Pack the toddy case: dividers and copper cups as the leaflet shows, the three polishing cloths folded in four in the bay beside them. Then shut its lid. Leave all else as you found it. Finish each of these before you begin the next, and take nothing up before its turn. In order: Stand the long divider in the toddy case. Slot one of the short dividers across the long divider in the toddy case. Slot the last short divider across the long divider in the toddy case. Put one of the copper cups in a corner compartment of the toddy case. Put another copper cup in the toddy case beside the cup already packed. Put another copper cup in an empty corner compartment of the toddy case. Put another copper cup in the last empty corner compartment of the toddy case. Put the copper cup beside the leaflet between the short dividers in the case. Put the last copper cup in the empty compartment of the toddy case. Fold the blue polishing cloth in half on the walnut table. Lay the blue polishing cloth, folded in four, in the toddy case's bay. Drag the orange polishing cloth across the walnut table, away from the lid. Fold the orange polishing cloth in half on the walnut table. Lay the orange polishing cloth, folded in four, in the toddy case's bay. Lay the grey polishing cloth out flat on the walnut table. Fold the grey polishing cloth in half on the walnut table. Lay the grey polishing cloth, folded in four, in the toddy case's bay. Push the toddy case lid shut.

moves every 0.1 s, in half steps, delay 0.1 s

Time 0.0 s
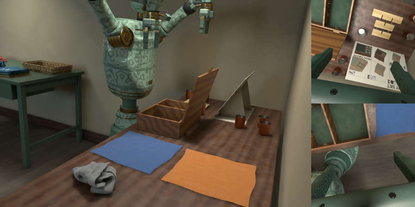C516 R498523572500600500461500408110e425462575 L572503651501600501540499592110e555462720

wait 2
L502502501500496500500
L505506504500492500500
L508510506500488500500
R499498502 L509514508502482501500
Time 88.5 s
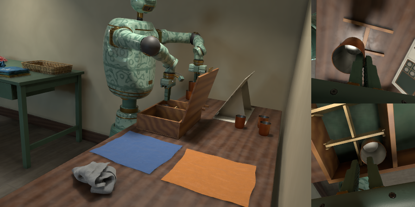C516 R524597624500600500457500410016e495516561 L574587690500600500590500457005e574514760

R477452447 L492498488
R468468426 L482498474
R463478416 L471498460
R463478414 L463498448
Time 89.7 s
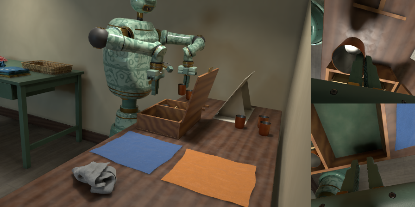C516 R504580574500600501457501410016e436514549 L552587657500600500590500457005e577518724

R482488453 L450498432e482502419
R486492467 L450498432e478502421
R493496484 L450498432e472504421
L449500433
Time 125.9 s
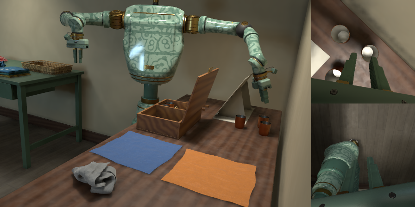C516 R394555626500600500401500516016e360494690 L652588585535593503506501400025e626496642

L504548495
L503532497
L501516498
hold
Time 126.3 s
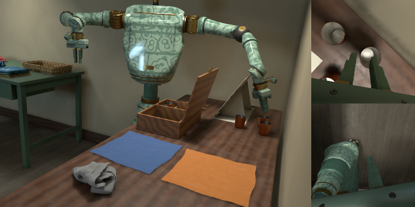C516 R394555626500600500401500516016e360494690 L653597584535593502506500400025e623500638

hold
hold
L502506501
L503516503
L503528503
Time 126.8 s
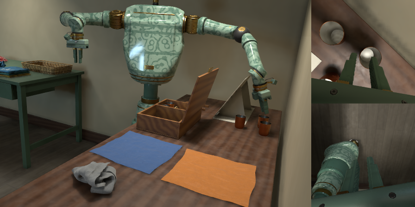C516 R394555626500600500401500516016e360494690 L653598584535594502506500400025e623501638

L503536503
L500540503
L500540503
L502538501
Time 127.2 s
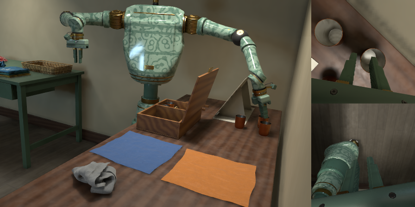C516 R394555626500600500401500516016e360494690 L653606584535594502506500400025e620507635

L502536501
L500530500
L499520502
L500508500
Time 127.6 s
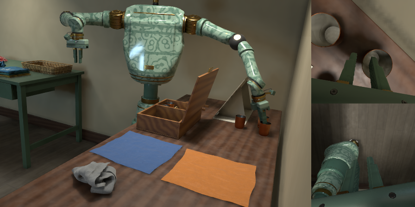C516 R394555626500600500401500516016e360494690 L653613584535594502506500400025e617512633

L500502500
hold
hold
L500500500502500501495
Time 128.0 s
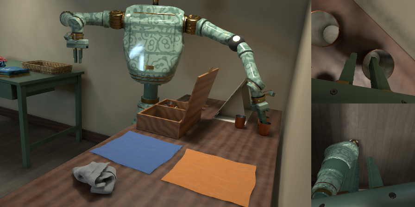C516 R394555626500600500401500516016e360494690 L653614584535594502506500400025e616512633

hold
L499498502499500502495
hold
L502498501500500500495
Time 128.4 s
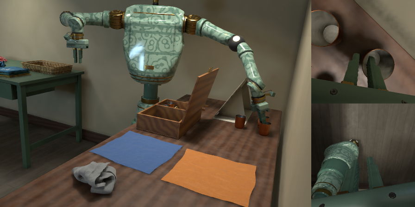C516 R394555626500600500401500516016e360494690 L653614584535594502506500400016e617512633

L500500500
L500500500500500500497
hold
L500500500500498500497
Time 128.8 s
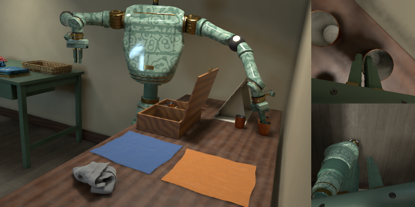C516 R394555626500600500401500516016e360494690 L653614584535594502506500400007e617512633

hold
L499500502500500500500
L500500500500500500505
hold
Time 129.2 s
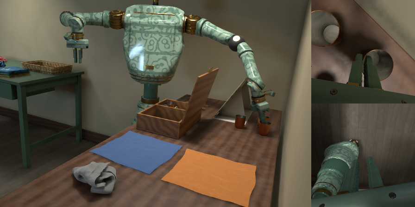C516 R394555626500600500401500516016e360494690 L653613584535594502507500400006e617512633

hold
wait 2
L502486501
L502466501
L500442500
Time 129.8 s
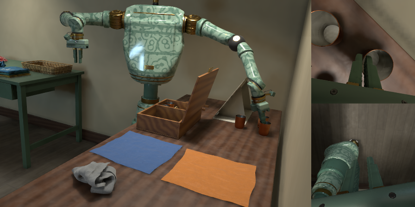C516 R394555626500600500401500516016e360494690 L653612584535594502507500400006e618510634

L499426502
L499412502
L496406502
L489404504
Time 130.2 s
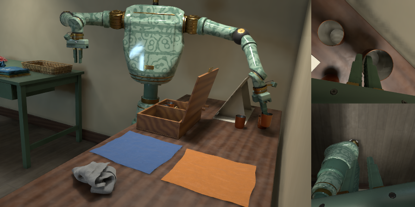C516 R394555626500600500401500516016e360494690 L653599584535594502507500400006e623501638

L482404506
L474406506
L471406507
L468408507
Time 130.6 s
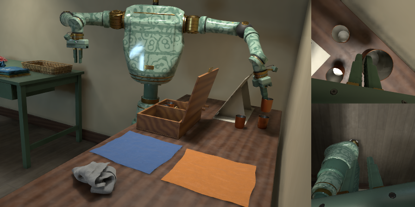C516 R394555626500600500401500516016e360494690 L650579585535594502507500400006e629493648

L467408508
L465408507
L465408507
L459410508
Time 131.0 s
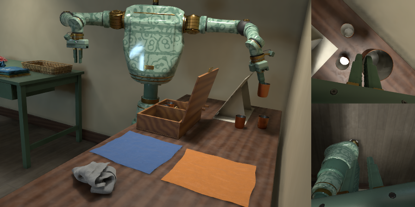C516 R394555626500600500401500516016e360494690 L642558586535594502507499400006e632489656

L455414509
L446422511
L437432512
L427438514
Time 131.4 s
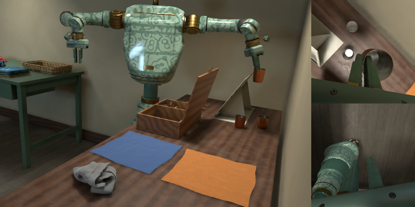C516 R394555626500600500401500516016e360494690 L632541589535594502507499400006e633488657

L422442515503498500500
L419444515e488470477
L417444514502498501500
L419442515500498500500
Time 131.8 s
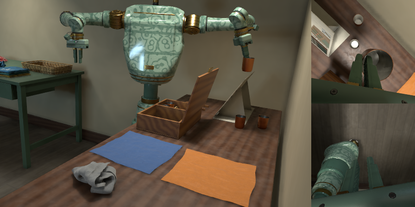C516 R394555626500600500401500516016e360494690 L616529592535594503508500400006e631482653

L418446517
L418454519502496501500e479454469
L417464524e476452469
L414480530502494501500e476462469
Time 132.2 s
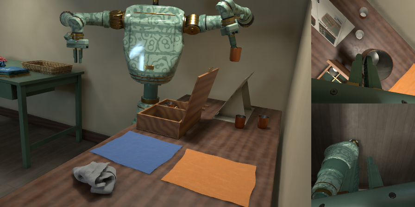C516 R394555626500600500401500516016e360494690 L600519595535594503510500401006e627474647

L412496538500494500500e476476466
L413508541501494498500
L413512541502494501500
L415520541503492503500
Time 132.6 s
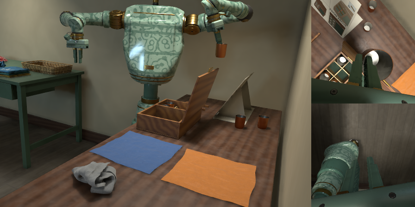C516 R394555626500600500401500516016e360494690 L584518602536593504513499401006e623471642

L421528538502492501500
L434546528502494501500
L448562518502494501500
L462578507
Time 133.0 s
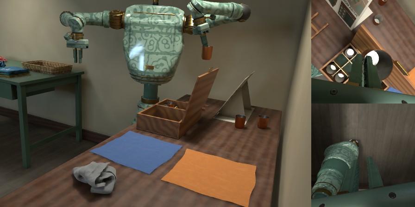C516 R394555626500600500401500516016e360494690 L569524609536593506518499402006e617472632

L472590502502496501500
L476596501500496503500
L477596499499496502500
L477596499499496502500
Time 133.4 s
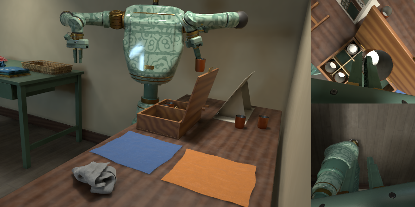C516 R394555626500600500401500516016e360494690 L562544611535593508522500402006e612486623

L477596499500496500500
L477594499500494500500
L477594499
L477594499499496502500e473554485
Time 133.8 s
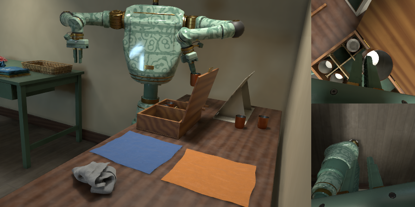C516 R394555626500600500401500516016e360494690 L557564610535593509525500403006e606498619

L479594500e473552488
L487584500499498502500
L494570500
L499550502
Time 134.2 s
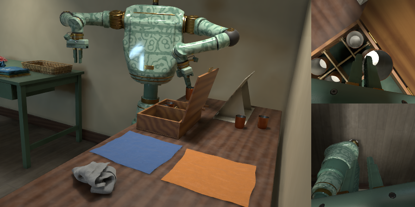C516 R394555626500600500401500516016e360494690 L554583610534593510527500404006e602508617

L500534500
L500516500
L500504500
hold
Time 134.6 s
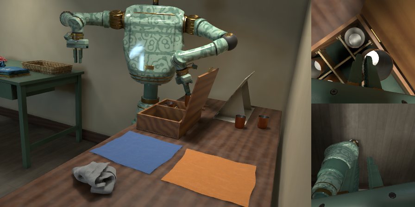C516 R394555626500600500401500516016e360494690 L553589610534594509527500404006e601511618

hold
L500508497
L497520495
L498534496
L500544497
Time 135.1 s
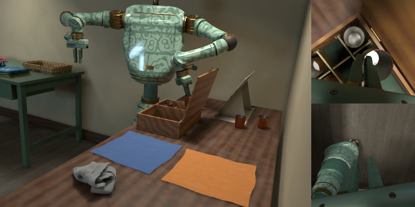C516 R394555626500600500401500516016e360494690 L553592610534593510527500404006e600513618

L501548498
L500548500
L500550500
L500548500
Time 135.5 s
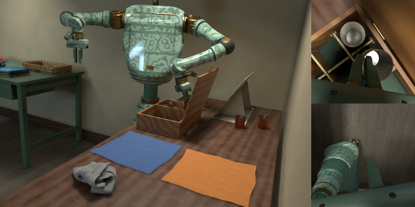C516 R394555626500600500401500516016e360494690 L553602609534593510527500404006e597519619

L500536500
L500524500
L499512502
hold
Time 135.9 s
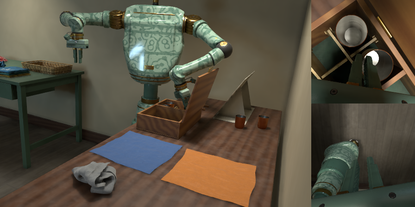C516 R394555626500600500401500516016e360494690 L553609609534594510527500404006e596522619

L500498500
hold
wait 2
L500500500
L500504500
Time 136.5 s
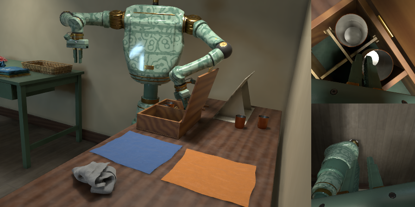C516 R394555626500600500401500516016e360494690 L553609609534594509527500404006e596522619

L500506500
L499508502
L499508502
L500508500
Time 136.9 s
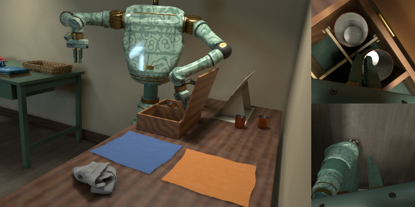C516 R394555626500600500401500516016e360494690 L553611609534594509527500404006e595523620

L500498500
hold
hold
hold
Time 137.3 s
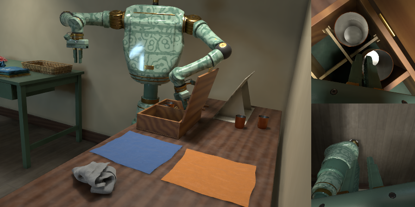C516 R394555626500600500401500516016e360494690 L553611609534594510527500404006e595523620

hold
hold
L502500501500500500511
hold
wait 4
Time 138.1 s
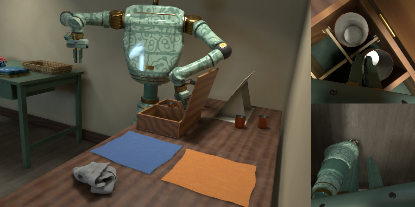C516 R394555626500600500401500516016e360494690 L553611609534594509527500404006e596523620

hold
hold
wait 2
L500484500
L500466500
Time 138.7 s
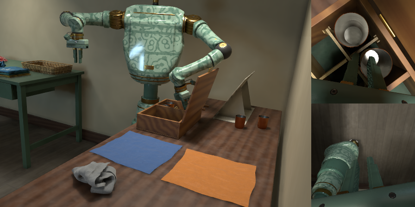C516 R394555626500600500401500516016e360494690 L553611610534594510527500404017e596523620

L500444500
L502428501
L504414501
L509408502500500500503
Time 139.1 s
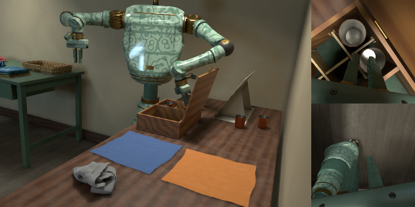C516 R394555626500600500401500516016e360494690 L553598609534594509527500404017e600515618

L514406502500502500500
L520406504502504501500
L523404504502504501500
L523404504500504500500
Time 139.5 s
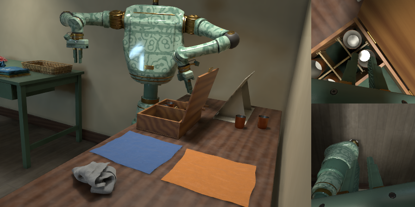C516 R394555626500600500401500516016e360494690 L556579610533594508525500403020e607504620

L521404503500504500500
L521404503503504500503
L522404505503504500500
L523404504500504500500
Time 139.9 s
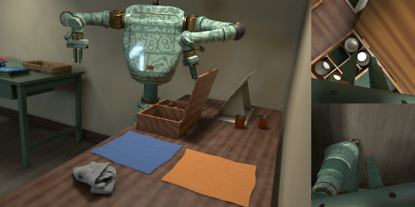C516 R394555626500600500401500516016e360494690 L561559610532594508522500403023e613492624

L523406504500504500500
L526410501502504501500
L534420494502504501500
L546436486500506500503
